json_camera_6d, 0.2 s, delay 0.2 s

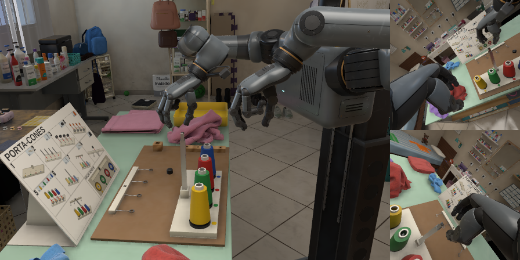R -49 -24 1018, -6 93 35, -93 8 -37, 36, tips 17 21 123, 26 73 125, 6 73 125, -13 41 66. L 133 -20 798, 3 93 38, 100 -6 7, 34, tips 17 -21 124, 26 -72 124, 6 -73 125, -13 -40 66. Camera 623, -3 -93 -37
{"right": {"position": [-0.049, -0.024, 1.018], "rotation": [0.372, 0.349, -0.860, -0.926, 0.076, -0.370], "gripper": 0.036, "thumb": [0.017, 0.021, 0.123], "index": [0.026, 0.073, 0.125], "middle": [0.006, 0.073, 0.125], "ring": [-0.013, 0.041, 0.066]}, "left": {"position": [0.133, -0.020, 0.798], "rotation": [-0.082, -0.372, 0.924, 0.996, -0.057, 0.066], "gripper": 0.034, "thumb": [0.017, -0.021, 0.124], "index": [0.026, -0.072, 0.124], "middle": [0.006, -0.073, 0.125], "ring": [-0.013, -0.040, 0.066]}}

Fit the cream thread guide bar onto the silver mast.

{"right": {"position": [-0.095, 0.007, 1.092], "rotation": [0.226, 0.364, -0.903, -0.974, 0.054, -0.221], "gripper": 0.036, "thumb": [0.017, 0.021, 0.123], "index": [0.026, 0.073, 0.125], "middle": [0.006, 0.073, 0.125], "ring": [-0.013, 0.040, 0.066]}, "left": {"position": [0.132, -0.021, 0.799], "rotation": [-0.082, -0.371, 0.925, 0.996, -0.058, 0.066], "gripper": 0.034, "thumb": [0.017, -0.021, 0.124], "index": [0.026, -0.072, 0.124], "middle": [0.006, -0.073, 0.125], "ring": [-0.013, -0.041, 0.066]}}
